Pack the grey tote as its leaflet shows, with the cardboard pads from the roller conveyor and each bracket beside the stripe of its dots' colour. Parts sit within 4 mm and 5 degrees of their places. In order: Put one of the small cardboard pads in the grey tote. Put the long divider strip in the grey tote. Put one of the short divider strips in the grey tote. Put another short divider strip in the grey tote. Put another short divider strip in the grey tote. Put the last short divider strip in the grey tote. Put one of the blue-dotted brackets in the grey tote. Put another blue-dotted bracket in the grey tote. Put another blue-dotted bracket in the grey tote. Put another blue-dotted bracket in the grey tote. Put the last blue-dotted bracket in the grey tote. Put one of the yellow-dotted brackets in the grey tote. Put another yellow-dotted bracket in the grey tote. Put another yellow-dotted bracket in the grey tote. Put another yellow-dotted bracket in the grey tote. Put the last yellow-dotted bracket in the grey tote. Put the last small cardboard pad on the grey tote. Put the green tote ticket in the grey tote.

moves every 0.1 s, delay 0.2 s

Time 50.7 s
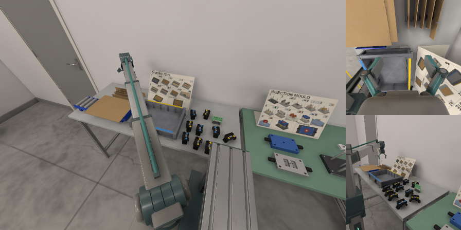C544 R416640485500600500532500595096e424588462

hold
B495500500
B482500500
B465500500
B452500500
B449499500
B456499500
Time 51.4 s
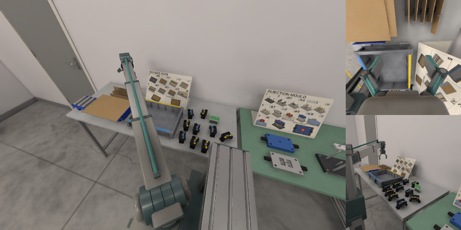C546 R419645479500600500532500595096e428593456

B471500500
hold
hold
hold
hold
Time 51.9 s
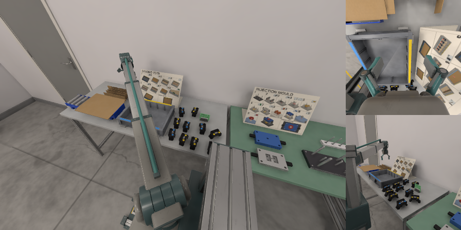C544 R416643489500600500533500594096e424591466

hold
hold
hold
hold
R495501496502500499460
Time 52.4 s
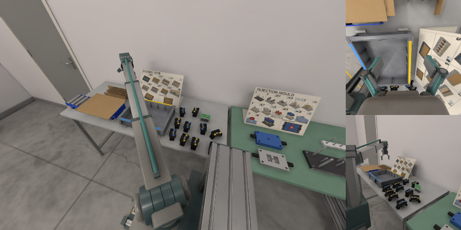C545 R417644488500600500533500594096e425591465

R487503491505500498460
R473505482511500496460
R460507473517500495460
R447510464522500493460
R439512458526500492470
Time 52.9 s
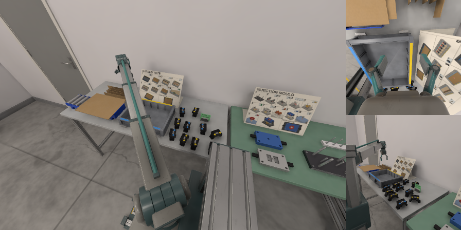C545 R409645483504599510533489594066e417593455

R434512455527500491500
R433512454528500491500
R433512454528499491500
R433512454528499490500
R432511454528499490500
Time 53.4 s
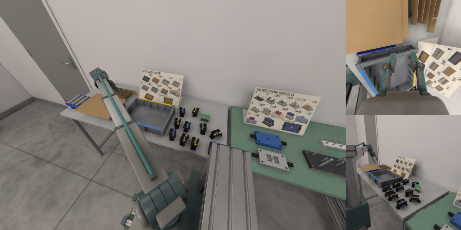C545 R382650465516587547529450582036e388604419

R432512454528500491500
R431515455528500491500
R431518457529500491500
R431525462528499491500
R432531467528499491500
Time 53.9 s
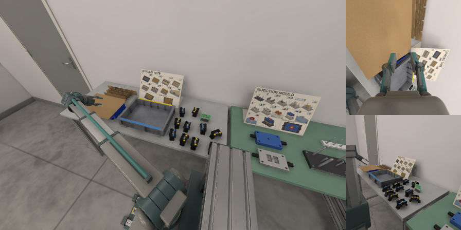C545 R353656446527558577519418554036e358623387

R434538473528500491500
R436543478528500491500
R442546485526500491500
R450544490523500492500
R464535495517500494500
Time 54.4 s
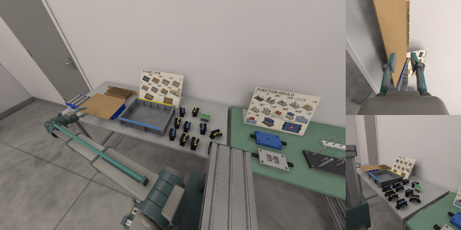C545 R325672435532518593506402517036e329657370

R477525498512500496500
R489513500
hold
hold
hold
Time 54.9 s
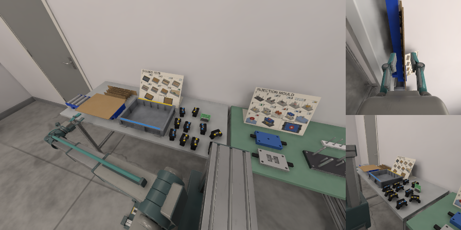C545 R315682434533500595500400500036e318676369

R501500503
R501499508
R503498515
R505498521
R507498524
R508499525
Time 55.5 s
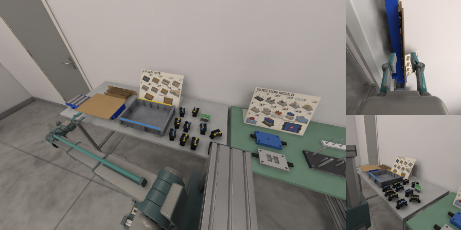C545 R316681438532500595500400500036e319675372

R507499520
R505500515
hold
R501500504
hold
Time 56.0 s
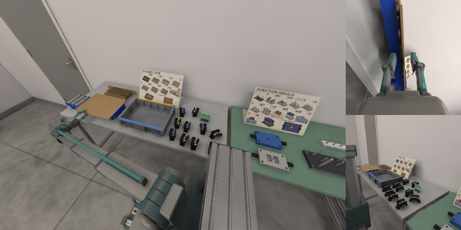C545 R319681446533500595500400500036e321675380

R500500500500499500464
hold
hold
hold
hold
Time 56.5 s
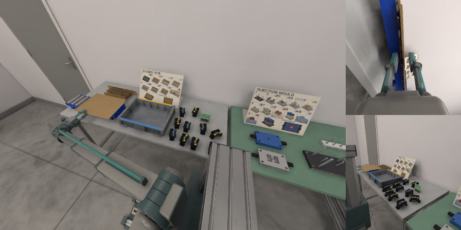C545 R319681446532500595500400500014e322675380

hold
hold
hold
hold
hold
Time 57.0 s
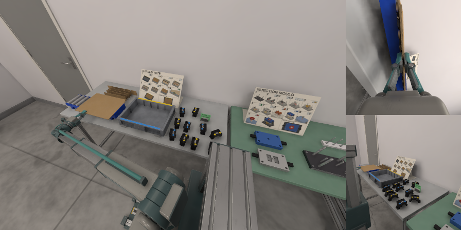C545 R319681446532500595500400500003e322675380

R500493500
R501484500
R509470499499501500500
R520461498498500500500
R539462495496500501500
R556469493494500502500
R568476492492500503500
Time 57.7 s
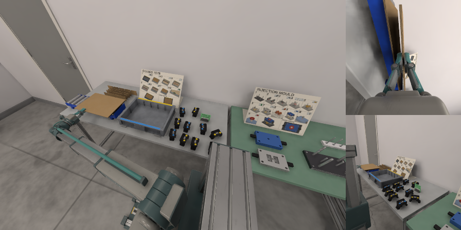C545 R322672445532502595500400502003e327664379

R572480492491500503500
R573481492491500503500
R573483492491501502500
R573483492491501503500
R573484492491501503500
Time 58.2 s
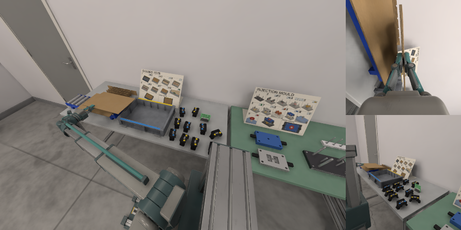C545 R351662442531515594505401514003e357648374

R573485491491500503500
R574486491492500503500
R574488491491500502500
R574489492491500502500
R574489492491500503500
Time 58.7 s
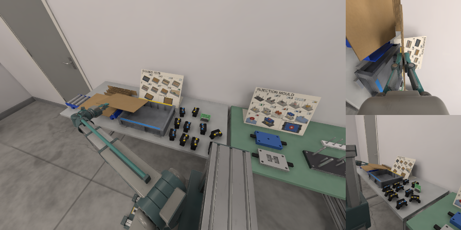C545 R382655438530529591509404527003e387636370

R573490491492500503500
R571490491492501503500
R565492492492501502500
R551493494494501501500
R536496496496500501500
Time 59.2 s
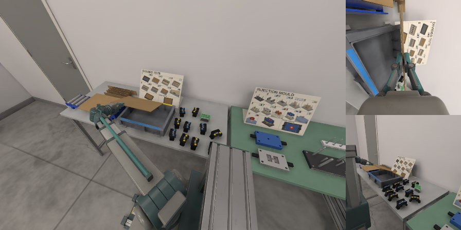C545 R413651434529542586513409539003e416626367

R519498498
R508499499
hold
hold
R500505500
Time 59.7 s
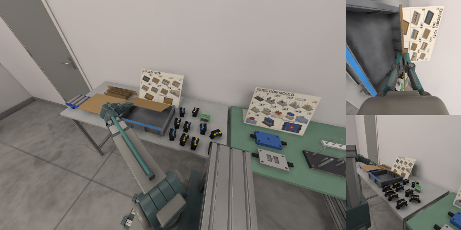C545 R425649433528546584515411544003e425624366

R501513500
R501526500
R501537500
R501542500499500500500
R501541500
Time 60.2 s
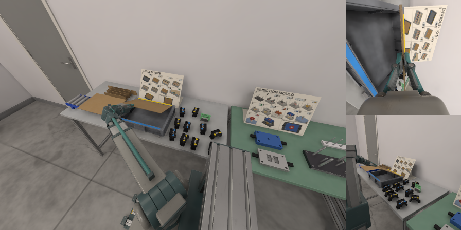C545 R425656433528546584515411543003e425629366

R501532500
R500523500
R500514500
R500508501500500500522
R500504500
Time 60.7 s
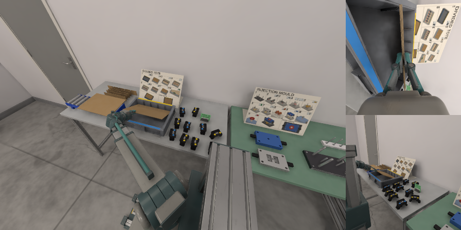C545 R426669433528547584515412544003e425640366

hold
hold
hold
hold
R500501500499500500500
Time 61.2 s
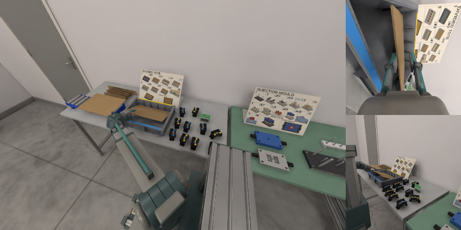C545 R426671433528547584515412544028e425641366

R500504499496500501500
R500509498492500503500
R499514496487500504500
R498517494484500505500
R497514493485500505500
R497509491489500504500
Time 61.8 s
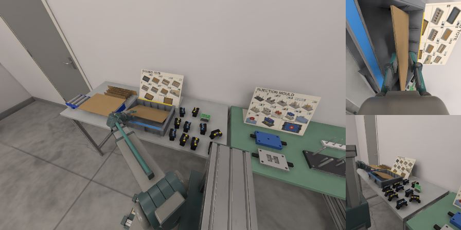C545 R425675432526558577518418555028e426639368

R496500489493500502500
R495494486
R495489485
R496489487
R497492491
